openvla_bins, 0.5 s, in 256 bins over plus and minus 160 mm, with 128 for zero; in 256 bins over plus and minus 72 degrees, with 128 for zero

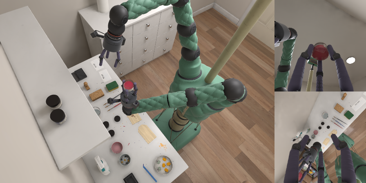R -146 -147 872, -30 64 71, -19 -77 61, 70. L -39 -24 788, 4 -49 -87, -25 84 -49, 45. Camera 1312, 4 -50 -87

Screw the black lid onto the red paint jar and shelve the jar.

127 182 203 133 131 122 174 151 152 85 126 144 157 89
